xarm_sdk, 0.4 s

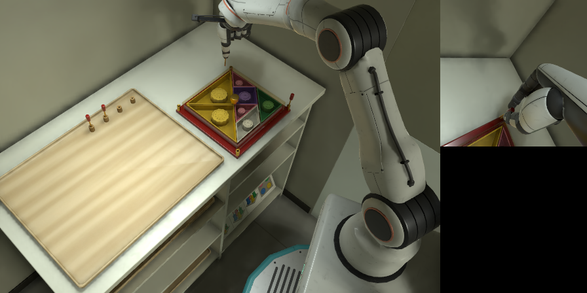R 630 -506 120, 0 1 -100, 34 -94 -1, 0, tips 22 52 177, 23 80 178, 9 64 89, -14 61 80, -31 59 72. Base. Camera 277 496 1044, 19 -55 -81, -92 -38 4
arm.set_servo_cartesian([629.5, -506.1, 119.7, -179.3, -0.2, 19.9])
arm.set_gripper_position(0)
arm.move_thumb(21.9, 51.7, 176.7)
arm.move_index(22.9, 79.7, 178.3)
arm.move_middle(9.2, 64.2, 88.9)
arm.move_ring(-14.2, 61.3, 79.6)
arm.move_little(-31.1, 59.1, 72.5)
base.move(0.0, 0.0, 0.0)

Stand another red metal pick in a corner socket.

arm.set_servo_cartesian([611.8, -527.6, 111.6, -179.7, 0.0, 19.8])
arm.set_gripper_position(2)
arm.move_thumb(23.4, 61.5, 174.1)
arm.move_index(24.7, 69.8, 175.2)
arm.move_middle(9.2, 64.2, 88.7)
arm.move_ring(-14.4, 61.7, 79.2)
arm.move_little(-30.3, 58.5, 72.5)
